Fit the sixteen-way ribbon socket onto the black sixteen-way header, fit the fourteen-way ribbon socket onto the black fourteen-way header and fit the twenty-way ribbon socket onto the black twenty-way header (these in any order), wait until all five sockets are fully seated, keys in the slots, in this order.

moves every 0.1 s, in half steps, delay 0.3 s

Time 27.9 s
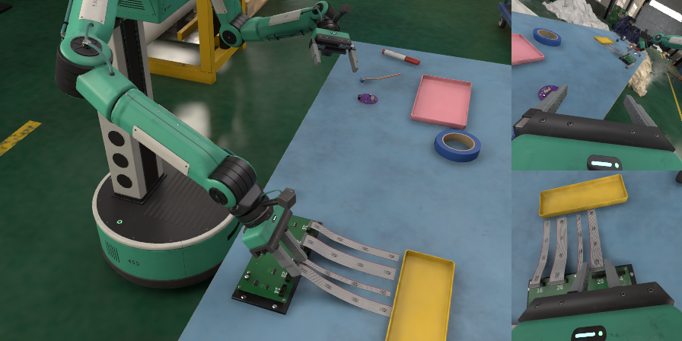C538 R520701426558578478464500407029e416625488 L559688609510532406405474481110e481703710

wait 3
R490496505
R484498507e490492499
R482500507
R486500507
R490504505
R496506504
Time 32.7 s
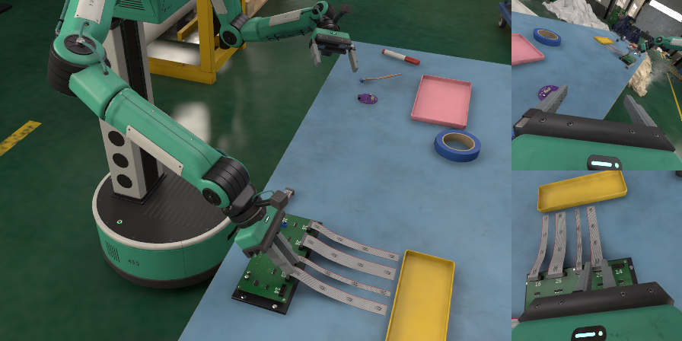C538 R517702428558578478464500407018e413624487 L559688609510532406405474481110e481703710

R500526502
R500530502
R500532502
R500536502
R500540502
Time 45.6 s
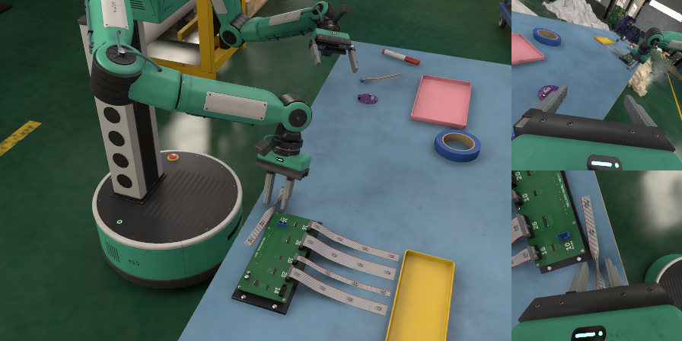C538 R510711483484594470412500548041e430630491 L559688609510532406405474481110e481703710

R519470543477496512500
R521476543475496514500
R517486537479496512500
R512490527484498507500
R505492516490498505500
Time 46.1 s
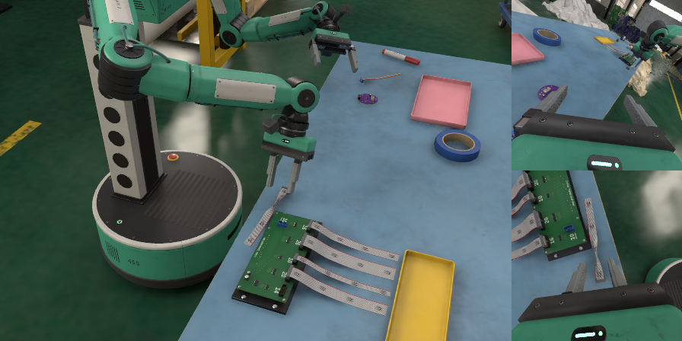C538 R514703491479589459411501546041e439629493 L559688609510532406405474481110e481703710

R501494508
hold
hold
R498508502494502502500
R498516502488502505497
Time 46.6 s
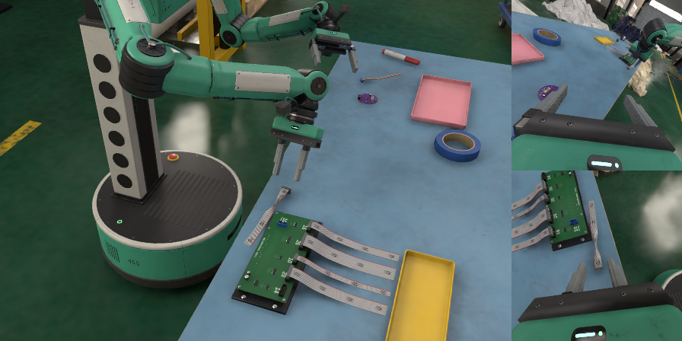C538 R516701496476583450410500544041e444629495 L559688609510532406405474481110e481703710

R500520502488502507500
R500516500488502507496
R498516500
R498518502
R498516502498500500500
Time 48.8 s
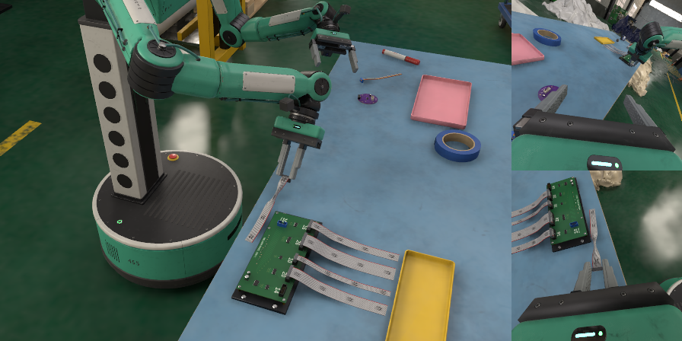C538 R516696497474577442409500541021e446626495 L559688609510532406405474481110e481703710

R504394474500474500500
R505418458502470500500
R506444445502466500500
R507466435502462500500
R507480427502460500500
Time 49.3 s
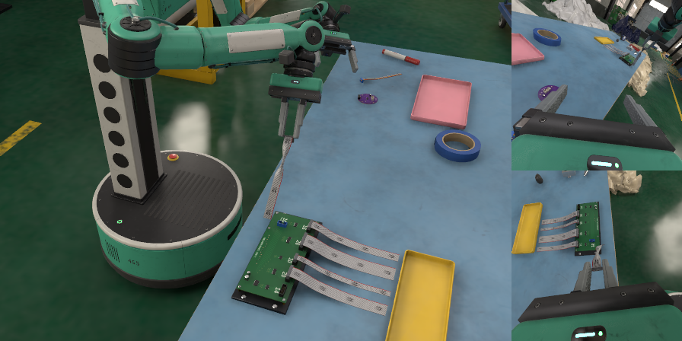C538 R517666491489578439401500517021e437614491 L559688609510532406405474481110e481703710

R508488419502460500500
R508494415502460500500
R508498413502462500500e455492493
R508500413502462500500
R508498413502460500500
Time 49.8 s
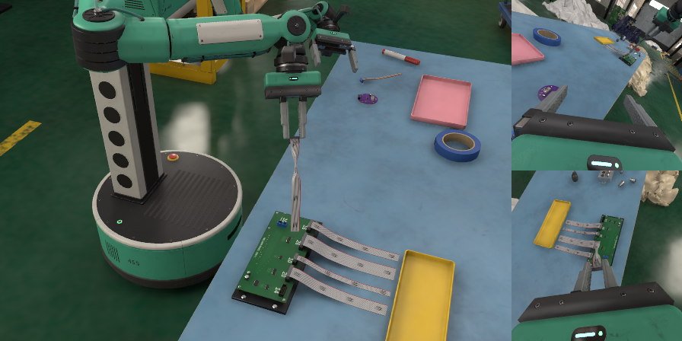C538 R520661471511580441402499482021e422611487 L559688609510532406405474481110e481703710

R508498413502460500500
R506496413502462500500
R508498415502462502500
R506498415502460502500
R506498417502460502500
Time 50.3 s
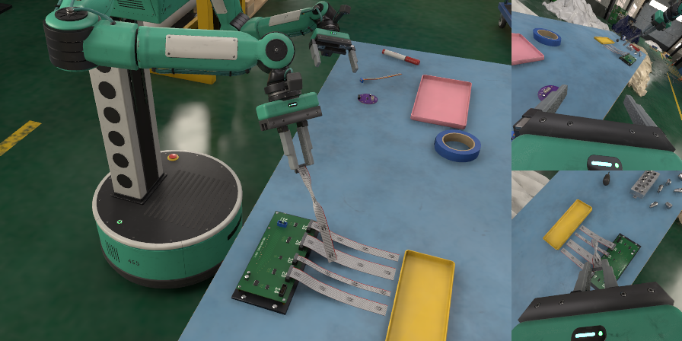C538 R522662447530582450414500448021e414610486 L559688609510532406405474481110e481703710

R504502419502462502500
R504506425502462502500
R503514438500462500500
R496530450500462502500
R489558461500470502500
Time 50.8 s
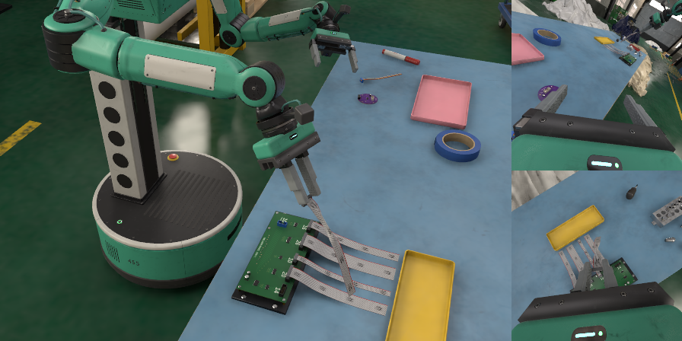C538 R524663425543583466438500422021e417611487 L559688609510532406405474481110e481703710

R482584469500480502500
R477600488500484500500
R474602504500486500500
R477594512500490500500
R483578511500492500500e511530507
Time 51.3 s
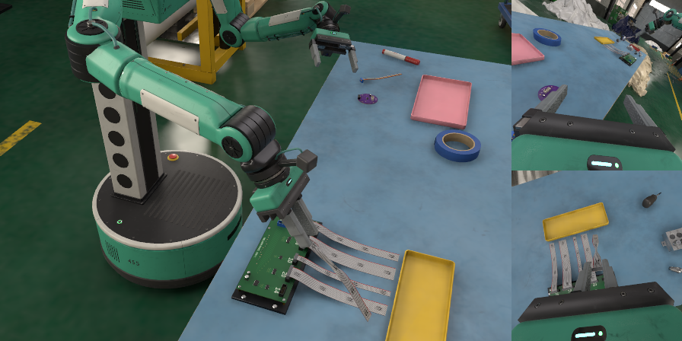C538 R522677415549584477458500409021e424620488 L559688609510532406405474481110e481703710

R489558509
R494538506
R498518504
hold
R498496504
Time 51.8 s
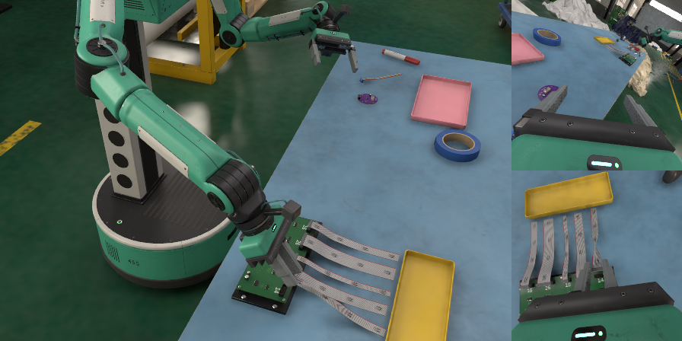C538 R517700416551584481465500406021e425627489 L559688609510532406405474481110e481703710

hold
hold
R498496502
hold
R496496504
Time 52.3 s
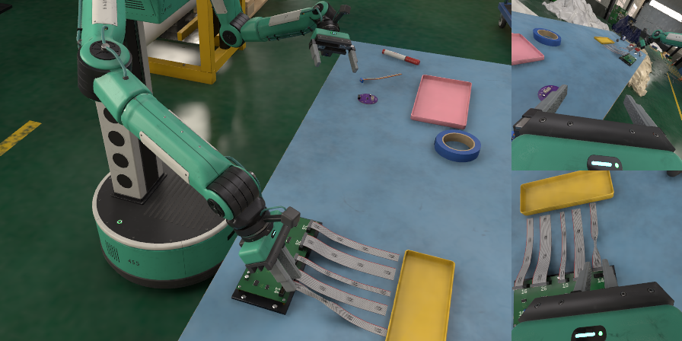C538 R517701416551584481465500406021e425628490 L559688609510532406405474481110e481703710

R488498507
R485500509498500502500
R485502509
R488502507
R492504505
R498504504
hold
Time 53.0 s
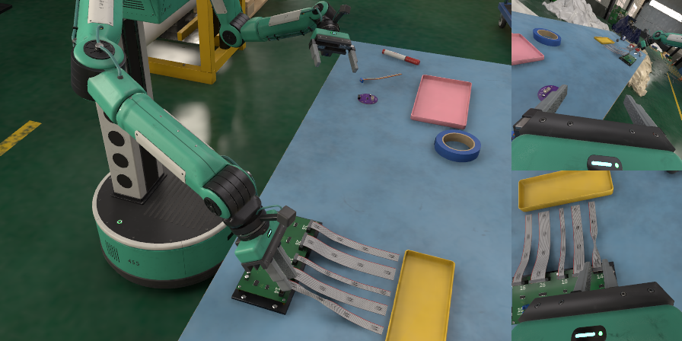C538 R514702418550585480464499407021e421627489 L559688609510532406405474481110e481703710

hold
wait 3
R498494504
hold
hold
hold
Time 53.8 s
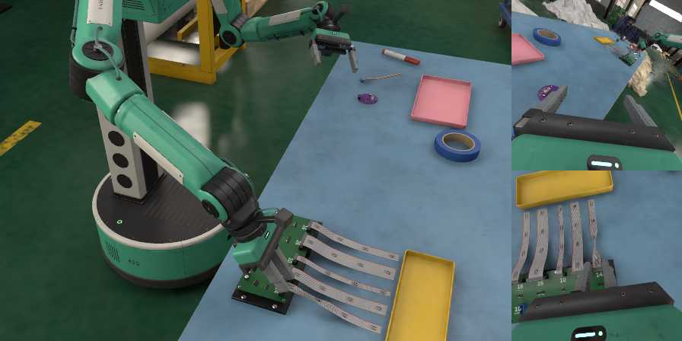C538 R514703418550585481465499406021e421627489 L559688609510532406405474481110e481703710

hold
R498500502
R498504502
R500506504
R500508504
R500512504
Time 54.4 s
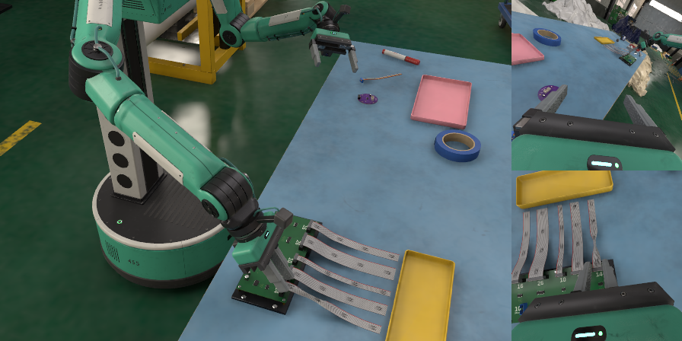C538 R514703418550585481465499406021e421628489 L559688609510532406405474481110e481703710

R500514504
R500498502500500500500
R498498502
hold
hold
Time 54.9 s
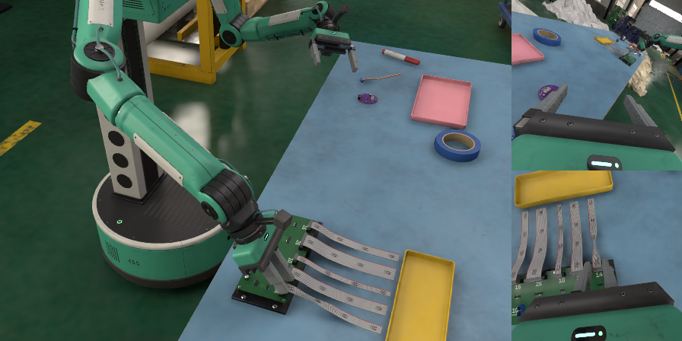C538 R514704418550584480464499407021e422628489 L559688609510532406405474481110e481703710

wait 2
R498498504500500500515
R498498504500500500506
hold
R500492504
R498486504
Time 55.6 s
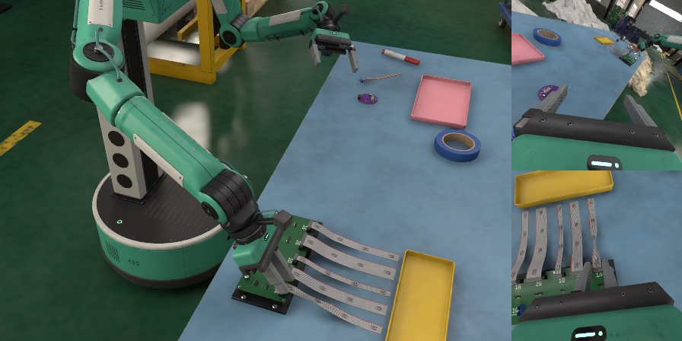C538 R514704418550584480465499406035e421628489 L559688609510532406405474481110e481703710

R498484504
R496484502
R498488502
R498492502
R498494504500500500485
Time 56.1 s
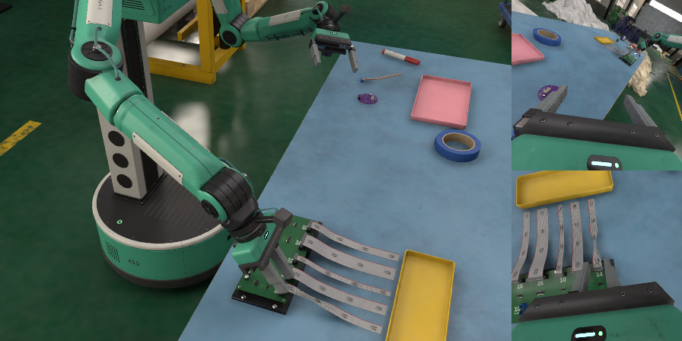C538 R514702418550584480465499406027e420627489 L559688609510532406405474481110e481703710

hold
R498496502
hold
hold
R498500504
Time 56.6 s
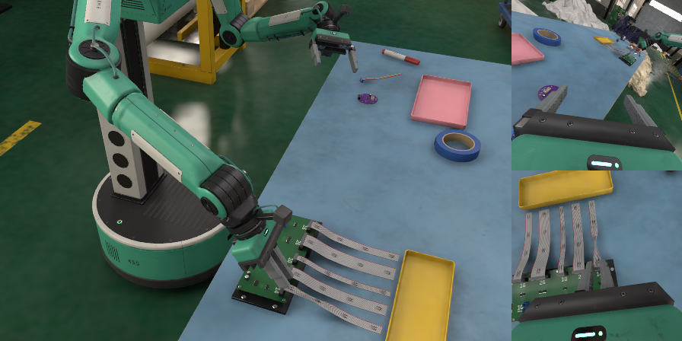C538 R514701418550584481465499406012e420627489 L559688609510532406405474481110e481703710

R498504504
R500508502
R500508502
R498510504
R498514504
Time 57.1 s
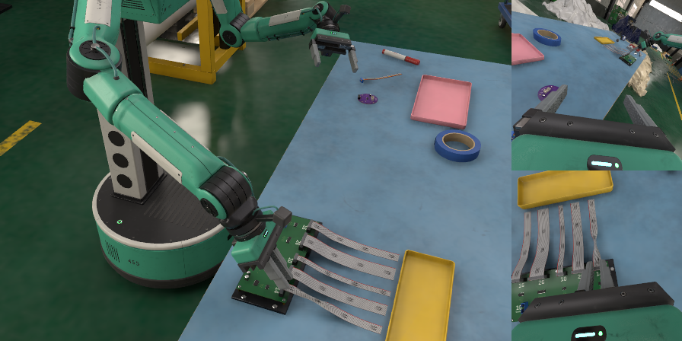C538 R514703418550584480465500407012e421627489 L559688609510532406405474481110e481703710

R500520502
R500524502
R500526502
R500530502
R500534502
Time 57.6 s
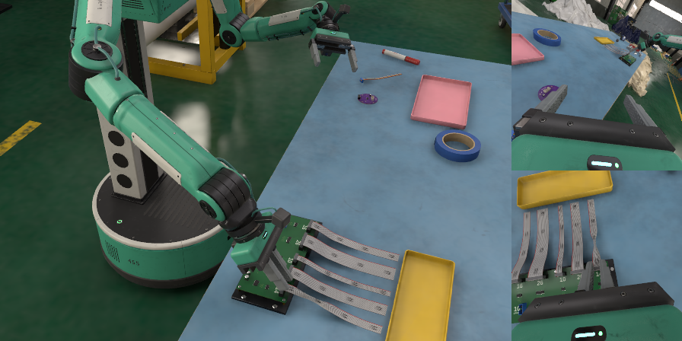C538 R514703418551584480464500407012e421628489 L559688609510532406405474481110e481703709

R500536502
R500502500500500502500
hold
hold
hold
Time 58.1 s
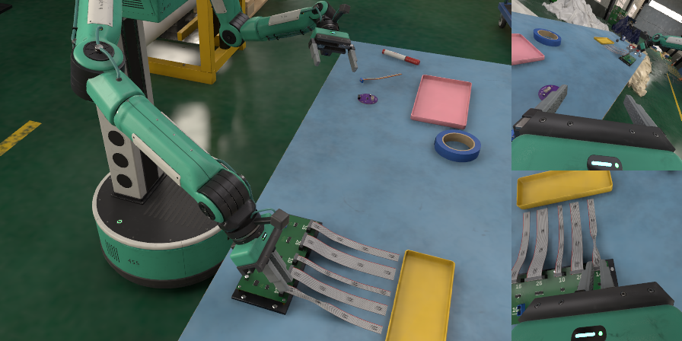C538 R514704418551583480464500407013e421629489 L559689609510532406405474481110e481703709

hold
R498504504
R498496506500498502500
R497478508500498504500
R495452510500500502515
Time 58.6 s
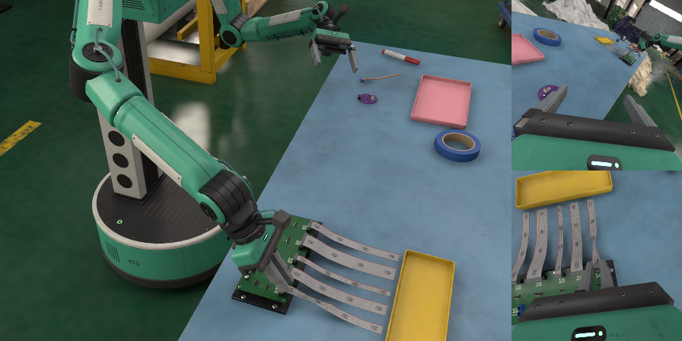C538 R514704417551584480464500407013e421628489 L559688609510532406405474481110e481703710

R486426521
R477412536500500500522
R471410546
R470418550502500500517
R472428548
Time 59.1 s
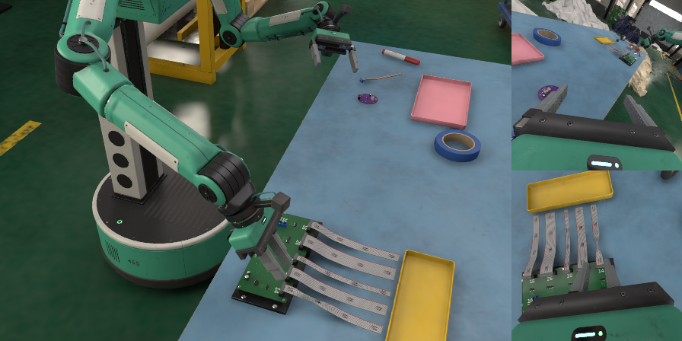C538 R511691421550584480465499406047e412621487 L559688609510532406405474481110e481703710

R477440542500500500505
R484454529
R489470519
R495484510
hold
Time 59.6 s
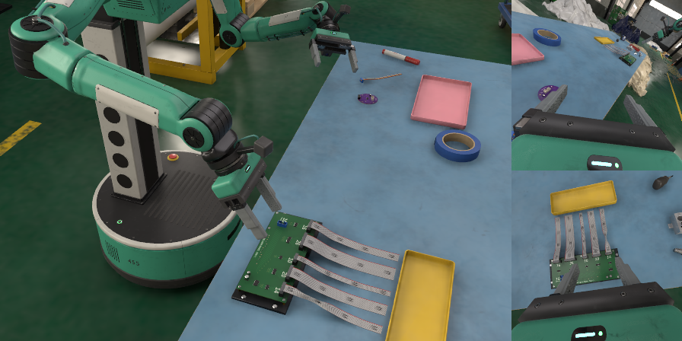C538 R505674432550584480464499407070e397613487 L559688609510532406405474481110e481703710

hold
hold
hold
hold
hold
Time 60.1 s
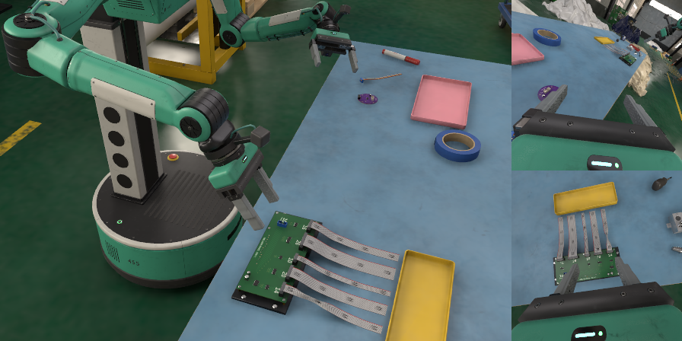C538 R505672433550584480465499407070e395613487 L559688609510532406405474481110e481703710

hold
hold
hold
hold
hold
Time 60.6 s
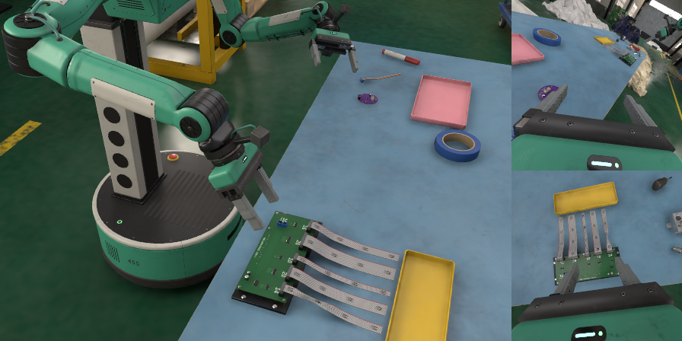C538 R505672433550584480465499406070e395613487 L559688609510532406405474481110e481703710

hold
hold
hold
hold
hold
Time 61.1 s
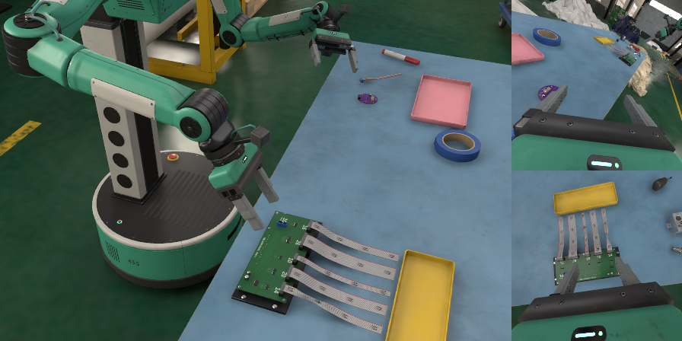C538 R505672433550584480465499406070e395613487 L559688609510532406405474481110e481703710

hold
hold
hold
hold
hold
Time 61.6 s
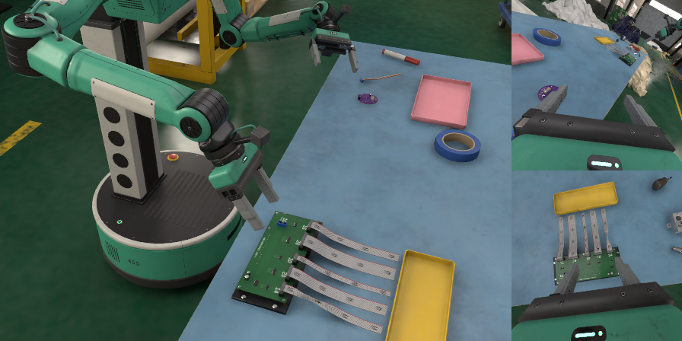C538 R505672433550584480465499406070e395613487 L559688609510532406405474481110e481703710

done
